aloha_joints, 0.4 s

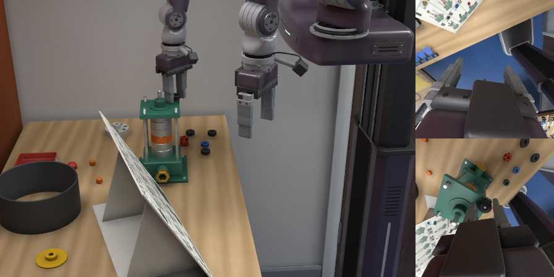R joints -15 42 37 84 1 16 62, 427 -91 216, 0 0 -100, -74 -67 0, 36. L joints 35 13 38 122 -2 7 -68, 266 335 318, 0 0 -100, -57 -82 0, 94. Torso joints 936. Base. Camera 458 1505 855, -7 -90 -44, -100 8 -1
[0.613, 0.227, 0.665, 2.122, -0.041, 0.126, -1.181, 1.00, -0.258, 0.740, 0.652, 1.468, 0.010, 0.278, 1.080, 0.39, 0.936, 0.000, 0.000, 0.000]

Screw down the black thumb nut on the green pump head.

[0.613, 0.227, 0.665, 2.122, -0.041, 0.126, -1.181, 1.00, -0.256, 0.743, 0.654, 1.459, 0.009, 0.286, 0.225, 0.39, 0.936, 0.000, 0.000, 0.000]
